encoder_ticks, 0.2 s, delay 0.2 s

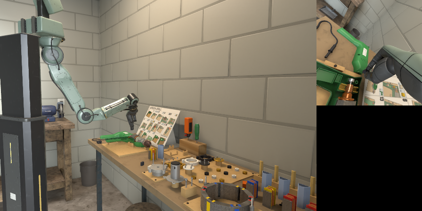R joints 37 20 93 38 -95 -76, 595 -224 112, 16 -10 -98, 70 71 4, 0, tips 19 43 148, 22 66 150, 8 55 76, -13 51 68. Torso joints 755. Base. Camera -816 -1155 431, 89 44 -9, 45 -89 1
2464,2280,3104,2475,969,1185,0,19,43,148,22,66,150,8,55,76,-13,51,68,755,0,0,2048

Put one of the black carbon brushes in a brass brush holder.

2530,2326,2995,2510,901,1009,0,20,52,145,23,57,147,8,54,76,-13,51,68,755,0,0,2048
